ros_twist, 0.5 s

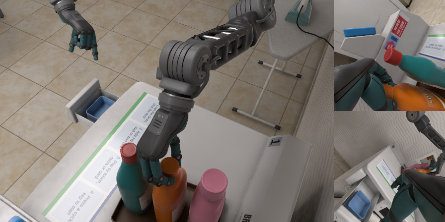R 544 -161 1113, 41 9 -91, -3 100 8, 66, tips 15 -8 124, 15 102 125, 6 43 74, -10 40 66. L 819 334 1221, 13 38 -92, -96 27 -3, 28, tips 13 -21 124, 23 -62 126, 5 -64 125, -13 -56 121. Camera 1031 465 1742, -52 -32 -79, -51 86 0

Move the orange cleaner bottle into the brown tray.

right_twist: {linear: {x: 0.000, y: 0.000, z: 0.000}, angular: {x: 0.00, y: 0.00, z: 0.00}}
right_gripper: {position: 0.065}
right_thumb: {thumb_x: 0.000, thumb_y: 0.000, thumb_z: 0.000}
right_index: {index_x: 0.000, index_y: 0.000, index_z: 0.000}
right_middle: {middle_x: 0.000, middle_y: 0.000, middle_z: 0.000}
right_ring: {ring_x: 0.000, ring_y: 0.000, ring_z: 0.000}
left_twist: {linear: {x: 0.000, y: 0.000, z: 0.000}, angular: {x: 0.00, y: 0.00, z: 0.00}}
left_gripper: {position: 0.047}
left_thumb: {thumb_x: -0.004, thumb_y: 0.078, thumb_z: 0.014}
left_index: {index_x: 0.004, index_y: -0.066, index_z: 0.012}
left_middle: {middle_x: 0.000, middle_y: -0.050, middle_z: 0.010}
left_ring: {ring_x: -0.002, ring_y: -0.045, ring_z: 0.004}
